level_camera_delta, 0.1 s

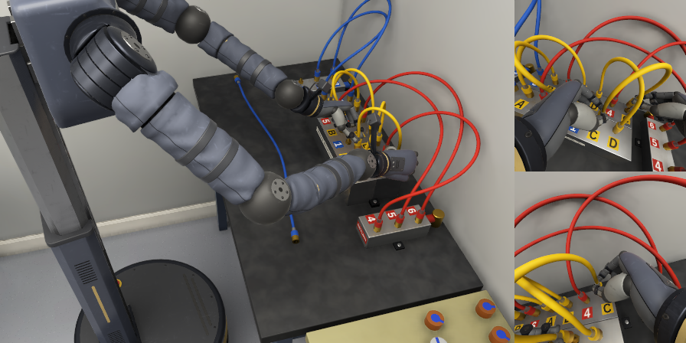R 361 880 911, 16 59 79, 98 0 -19, 1, tips 15 36 124, 16 57 126, 6 46 63, -10 43 56, -22 42 51. L 265 879 976, 56 67 -49, -66 0 -75, 1, tips 15 -35 124, 16 -57 126, 7 -45 63, -10 -43 56, -22 -42 51. Base. Camera 1888, 0 72 69, 100 0 0

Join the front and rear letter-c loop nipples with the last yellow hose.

R500500500500500500499t501512496i502488496m500500500r500500501l501499501 L501500500500500500499t501494498i501507498m500501502r500501502l501501502 B500500500
